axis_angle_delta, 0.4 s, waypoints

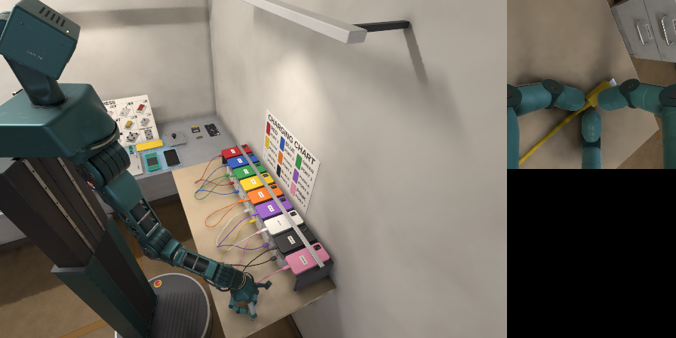R 476 -193 4, 19 -41 -89, -60 -77 23, 15, tips 0 -16 136, 13 8 136, -13 8 136. Base. Camera 445 -524 1016, 5 74 -67, 100 -4 3

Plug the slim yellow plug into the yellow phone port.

position: 0.1 0.0 -0.2; gripper: 0.4; thumb: 0.0 0.6 -0.1; index: -0.7 -0.4 -0.2; middle: 0.7 -0.4 -0.2
base: 0.0 0.0 0.0
